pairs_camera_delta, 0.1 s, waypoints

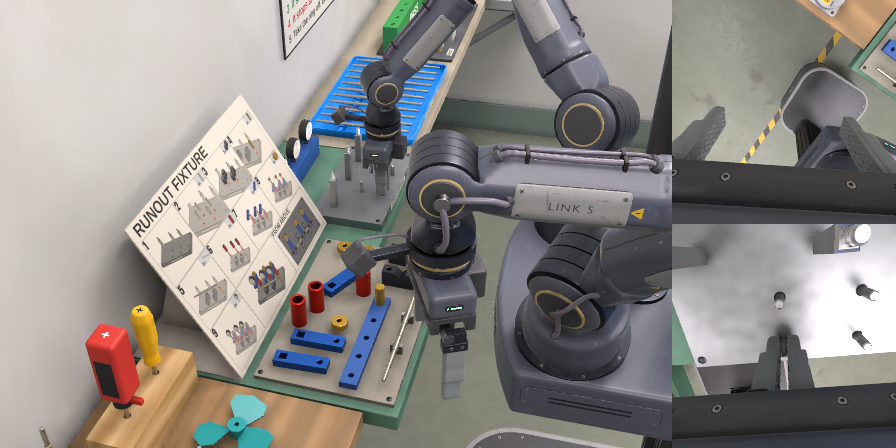R 92 -74 1671, 4 80 60, 31 -58 75, 6. L 110 134 929, 4 80 59, -15 -58 80, 110. Base. Camera 1775, -4 -80 -59

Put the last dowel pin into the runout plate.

R: position x=+0 y=+1 z=+1 rotation rx=-0.3 ry=-0.2 rz=+0.0 grip=+12 | L: position x=+0 y=+0 z=+0 rotation rx=+0.3 ry=+0.6 rz=+0.2 | base forward=+0 left=+0 turn_left=+0.0
